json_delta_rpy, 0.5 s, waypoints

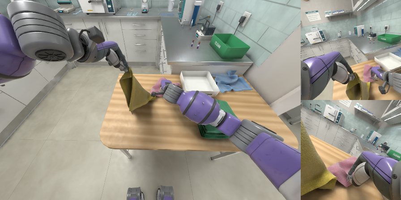R 602 -71 839, 29 11 -95, 96 -10 28, 0, tips 16 39 123, 16 56 125, 6 45 63, -10 43 56. L 487 92 1088, 13 -41 -90, -99 -1 -14, 0, tips 16 -44 123, 16 -59 127, 7 -45 63, -11 -43 55. Base. Head 0 52. Camera 160 0 1311, 62 0 -78, 0 -100 0

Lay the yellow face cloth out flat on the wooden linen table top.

{"right": {"position": {"x": -0.8, "y": 0.7, "z": -1.1}, "thumb": {"thumb_x": 0.7, "thumb_y": 11.9, "thumb_z": -4.4}, "index": {"index_x": 2.2, "index_y": -13.7, "index_z": -5.6}, "middle": {"middle_x": -0.1, "middle_y": 0.0, "middle_z": -0.2}, "ring": {"ring_x": 0.0, "ring_y": -0.5, "ring_z": 0.1}}, "left": {"position": {"x": -0.2, "y": -0.1, "z": -0.1}, "thumb": {"thumb_x": 1.5, "thumb_y": -18.1, "thumb_z": -8.1}, "index": {"index_x": 4.1, "index_y": 26.0, "index_z": -11.0}, "middle": {"middle_x": 0.0, "middle_y": -0.1, "middle_z": 0.0}, "ring": {"ring_x": 0.0, "ring_y": 0.0, "ring_z": -0.1}}}
